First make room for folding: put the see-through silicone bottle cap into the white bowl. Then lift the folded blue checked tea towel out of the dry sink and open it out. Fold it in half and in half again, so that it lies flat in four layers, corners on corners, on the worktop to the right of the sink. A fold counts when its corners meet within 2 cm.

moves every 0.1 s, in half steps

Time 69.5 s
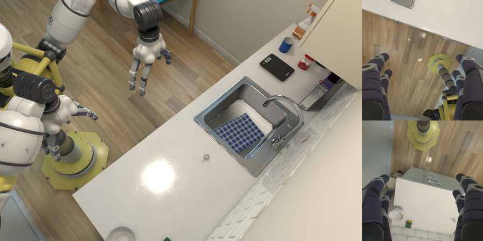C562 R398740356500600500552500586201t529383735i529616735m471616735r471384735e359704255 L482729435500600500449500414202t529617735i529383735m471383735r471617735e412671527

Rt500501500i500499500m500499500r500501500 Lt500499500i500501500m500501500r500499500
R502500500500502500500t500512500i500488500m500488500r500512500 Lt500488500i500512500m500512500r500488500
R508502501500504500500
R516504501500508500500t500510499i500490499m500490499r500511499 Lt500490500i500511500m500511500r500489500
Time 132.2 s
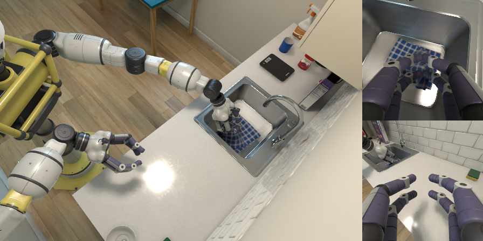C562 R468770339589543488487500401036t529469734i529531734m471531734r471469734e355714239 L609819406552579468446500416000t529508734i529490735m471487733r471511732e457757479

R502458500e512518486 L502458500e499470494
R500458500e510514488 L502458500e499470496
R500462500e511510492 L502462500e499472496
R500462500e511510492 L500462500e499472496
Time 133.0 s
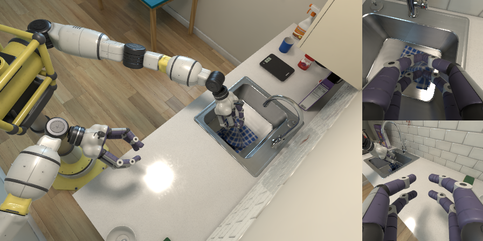C562 R468754339589543489488500401036t529469734i529531734m471531734r471469734e359719235 L609803406552579467446500416000t529508734i529490735m471487733r471511732e456745477

Re512540500 L500488500e498494490
R500498500 L500498500
hold
hold
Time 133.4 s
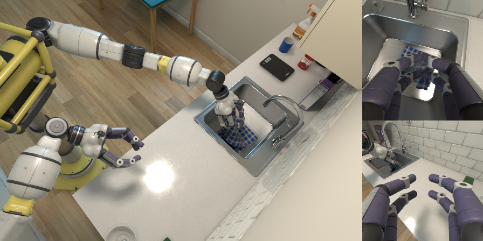C562 R468753339590543489488500401036t529469734i529531734m471531734r471469734e361724235 L609803406552579468447500415000t529508734i529490735m471487733r471511732e455743475

hold
hold
hold
hold
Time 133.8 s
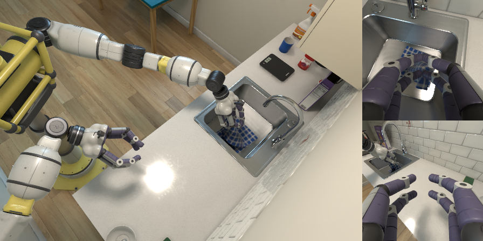C562 R468753339590542489488500401036t529469734i529531734m471531734r471469734e361724235 L609802406552579468447501415000t529508734i529490735m471487733r471511732e455744475

hold
hold
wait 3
L500494500
L498486500500500498500
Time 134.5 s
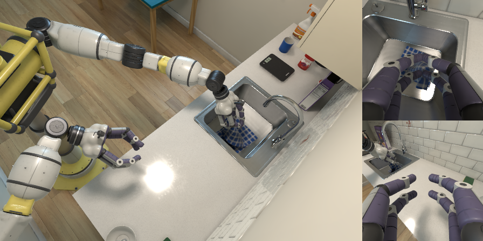C562 R468753339590542489488500401036t529469734i529531734m471531734r471469734e361724235 L609802406552579468447501415000t529508734i529490735m471487733r471511732e455744475

L498474500
L496468503498498498500
L496456501495498497500
L494448503497498494500
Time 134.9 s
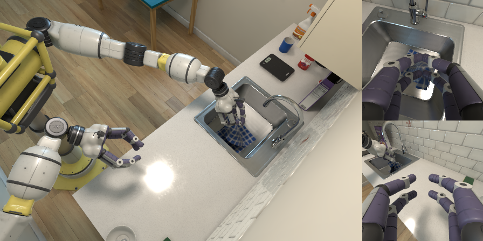C562 R468753339590542489488500401036t529469734i529531734m471531734r471469734e361724235 L608794406555577468448501414000t529508734i529490735m471487733r471511732e456746482

L497436505497498494500
L494424501495500495500
L492414501495498493500
L493412505495498493500
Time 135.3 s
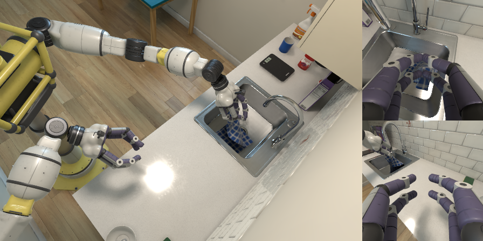C562 R468753339590542489488500401036t529469734i529531734m471531734r471469734e361724235 L607777407560573467450502413000t529508734i529490735m471487733r471511732e457746489

L495412505495498493500e505476530
L494408501495498493500
L492410503495498493500
L492408503495498493500
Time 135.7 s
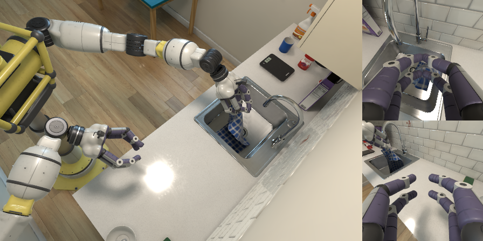C562 R468753339590542489488500401036t529469734i529531734m471531734r471469734e361724235 L606758407564568466452501412000t529508734i529490735m471487733r471511732e458741495

L492408503495498493500
L492408501495498493500e500470514
L491410504495498493500e501468518
L489410504495498493500
